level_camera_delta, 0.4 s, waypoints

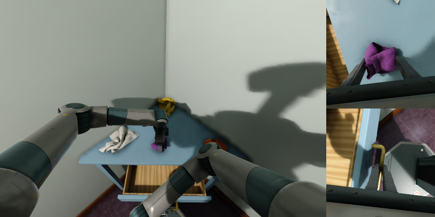R 5 880 80, 32 93 18, -1 19 -98, 12. L -17 783 398, 0 100 0, 2 0 100, 84. Base. Head 0 49. Camera 1597, 0 75 66, 100 0 0

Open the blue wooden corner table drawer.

R499501481498501501488 L500500500500500500499 B500500500
